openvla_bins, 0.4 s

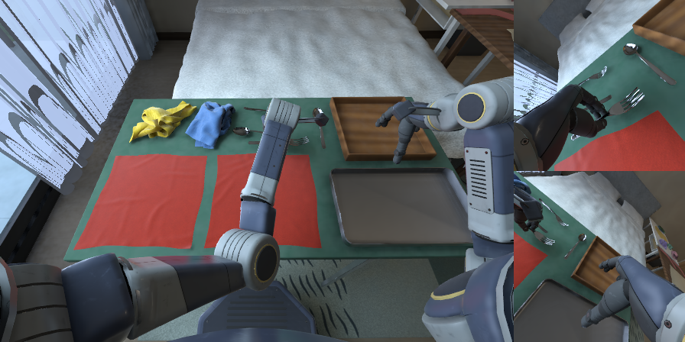R 327 -77 567, 0 56 83, 0 -83 56, 96, tips 15 -12 123, 23 106 124, 6 106 125, -10 40 71, -21 38 71. L 71 -101 743, 1 56 83, 1 83 -56, 2, tips 14 -37 124, 23 -53 125, 6 -54 125, -10 -43 56, -22 -42 51. Base. Head 0 57. Camera 1402, 0 -56 -83

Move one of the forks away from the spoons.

128 127 129 128 128 128 222 128 137 129 128 116 129 128 118 128 128 128 127 129 129 125 124 129 125 128 128 128 0 128 128 128 128 128 128 128 128 128 128 128 128 128 128 128 128 128 128 128 128
